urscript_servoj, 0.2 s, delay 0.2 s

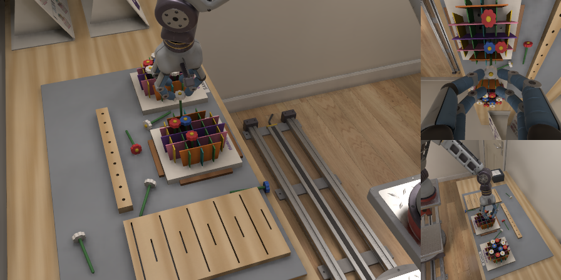R joints 42 30 101 -23 41 -26, 674 -451 164, -3 -31 -95, 100 0 -3, 21, tips 19 -18 147, 18 19 147, -18 16 146, -18 -16 146. Torso joints 438. Base. Camera 862 333 777, -23 -68 -70, -95 32 0
servoj([0.7340, 0.5157, 1.7621, -0.3990, 0.7091, -0.4499])
rq_move(213)
set_thumb([0.019, -0.018, 0.147])
set_index([0.018, 0.019, 0.147])
set_middle([-0.018, 0.016, 0.146])
set_ring([-0.018, -0.016, 0.146])
set_torso([0.438])
set_base([0.000, 0.000, 0.0000])

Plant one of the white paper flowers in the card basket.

servoj([0.7730, 0.5061, 1.7180, -0.2565, 0.7599, -0.5946])
rq_move(220)
set_thumb([0.019, -0.016, 0.146])
set_index([0.018, 0.018, 0.147])
set_base([0.000, 0.000, -0.0001])
